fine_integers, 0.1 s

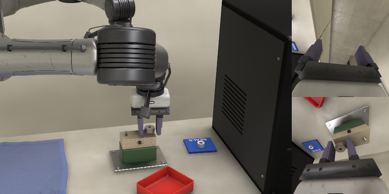R 467 -153 93, 0 0 -100, -99 16 0, 34. L 450 174 160, 0 0 -100, 0 100 0, 94. Camera 223 -1149 650, 21 89 -42, 97 -22 1
46658,-15259,9305,-20369,23917,1,3436,44981,17440,16041,-27,31397,-15,9369

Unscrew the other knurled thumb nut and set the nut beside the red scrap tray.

46650,-15255,9328,-14046,28104,-3,3436,44982,17426,16041,-28,31397,-16,9369
